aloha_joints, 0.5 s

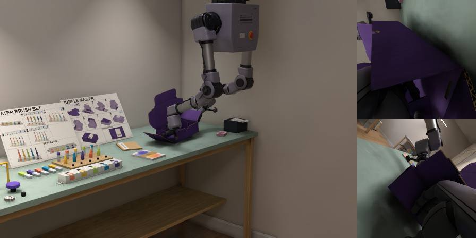R joints -3 0 82 57 -78 -113, 352 -94 53, 21 32 -92, -12 95 30, 39, tips 15 18 124, 23 76 125, 5 69 124, -13 74 122, -34 76 110. L joints -17 0 83 80 -36 -162, 375 137 29, 83 2 -56, -5 100 -4, 4, tips 15 -27 112, 21 -47 110, 5 -45 63, -12 -43 55, -28 -40 51. Torso joints 751. Base. Camera -1495 2268 693, 63 -76 -19, -77 -64 0
[-0.293, 0.009, 1.451, 1.389, -0.637, -2.829, 0.04, 0.015, -0.027, 0.112, 0.021, -0.047, 0.110, 0.005, -0.045, 0.063, -0.012, -0.043, 0.055, -0.028, -0.040, 0.051, -0.055, -0.006, 1.424, 1.001, -1.364, -1.966, 0.40, 0.015, 0.018, 0.124, 0.023, 0.076, 0.125, 0.005, 0.069, 0.124, -0.013, 0.074, 0.122, -0.034, 0.076, 0.110, 0.751, 0.000, 0.000, 0.000]

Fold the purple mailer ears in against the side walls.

[-0.302, -0.002, 1.448, 1.426, -0.635, -2.886, 0.00, 0.021, -0.065, 0.088, 0.020, -0.026, 0.088, 0.005, -0.045, 0.063, -0.012, -0.043, 0.055, -0.027, -0.040, 0.051, -0.160, -0.093, 1.496, 0.870, -1.093, -2.236, 0.00, 0.018, 0.059, 0.110, 0.021, 0.054, 0.120, 0.005, 0.059, 0.122, -0.012, 0.066, 0.121, -0.033, 0.068, 0.109, 0.751, 0.000, 0.000, 0.000]
